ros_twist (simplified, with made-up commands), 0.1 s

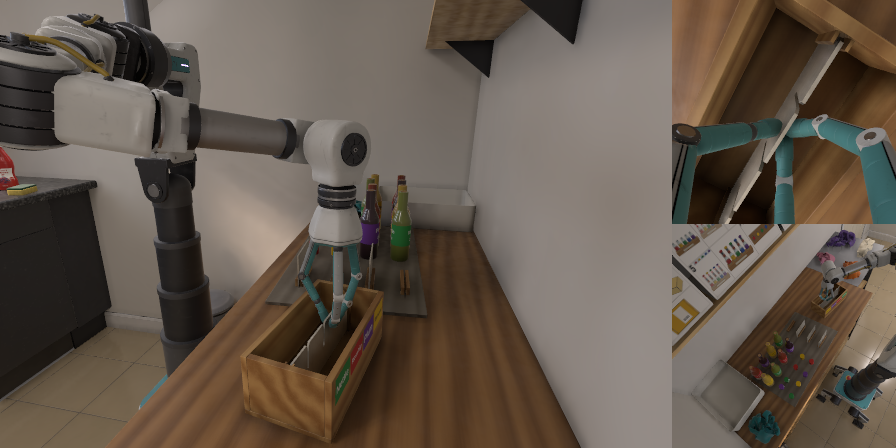R 518 -322 81, -2 -2 -100, 99 -17 -2, 0, tips 0 -8 199, 4 3 199, -4 3 199. Base. Camera 634 -853 427, -20 93 -30, 98 21 1

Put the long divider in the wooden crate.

twist: {linear: {x: 0.002, y: -0.008, z: 0.009}, angular: {x: 0.00, y: 0.00, z: 0.00}}
gripper: {position: 0.000}
thumb: {thumb_x: 0.000, thumb_y: -0.169, thumb_z: 0.059}
index: {index_x: 0.203, index_y: 0.122, index_z: 0.104}
middle: {middle_x: -0.204, middle_y: 0.122, middle_z: 0.104}
cmd_vel: {linear: {x: 0.000, y: 0.000}, angular: {z: 0.00}}
